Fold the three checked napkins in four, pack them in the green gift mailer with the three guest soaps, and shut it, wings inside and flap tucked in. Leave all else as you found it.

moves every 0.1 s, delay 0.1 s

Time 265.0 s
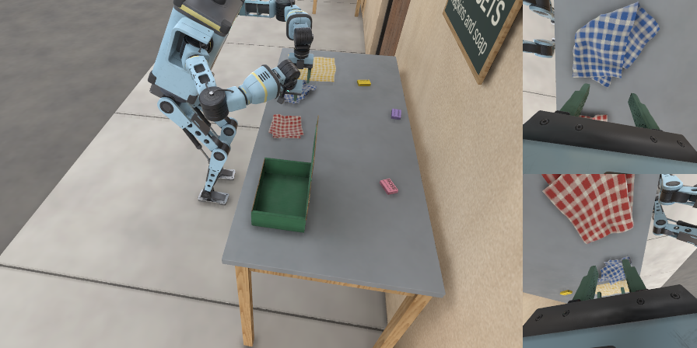C546 R534717576508587549401500517044e462681514 L548718616500600500599500483070e532663693

hold
hold
L501501500500498500500
L501503500500495500494
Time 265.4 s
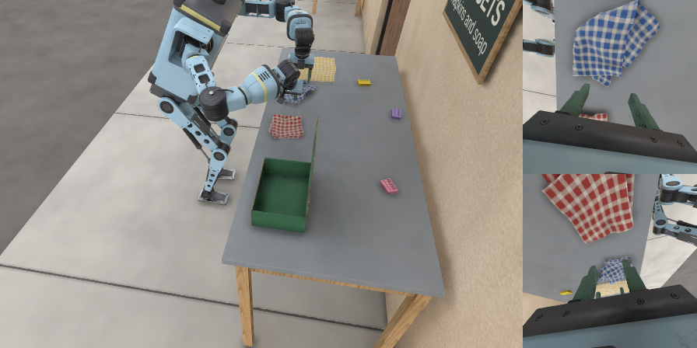C546 R534716577508587549401500517044e462681514 L548718616500600500599500484070e532663692

L502506500500492501500
L503509500499489501494
L504511500499486501500
L505513501498484501493
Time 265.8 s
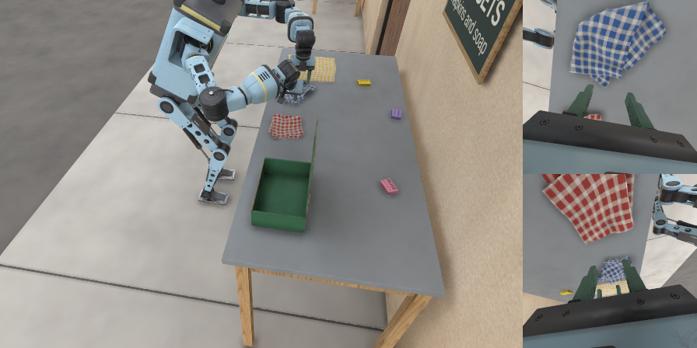C546 R534716576508587549401500517044e462681514 L549721616499600499600501498058e532665692

L505514501498483501500e501505504
L505514501499483501493
L505513500498483501500
L505514500498482501494
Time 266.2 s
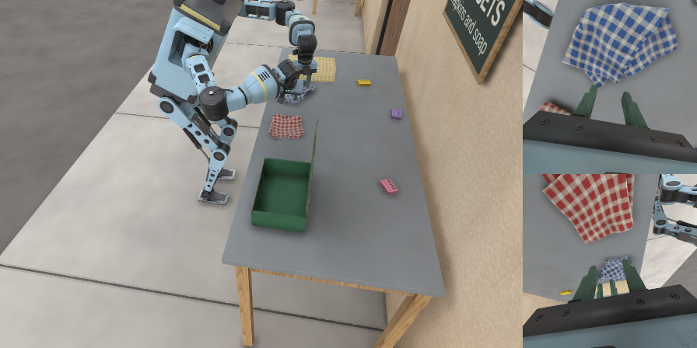C546 R534716576508587549401500517044e462680514 L551727616498600496597503524044e532668693

L505514501499483501500
L505513500499484500496
L505511500498485500500
L504509500498488501500
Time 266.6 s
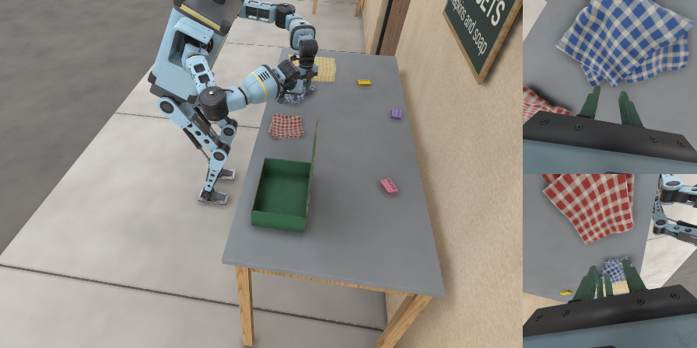C546 R534716576508587549401500517044e462680514 L554732616498600493588505548034e533672694

L502506500499492501500
L501504500500495500500
L501502500500497500500
L500501500500499500497
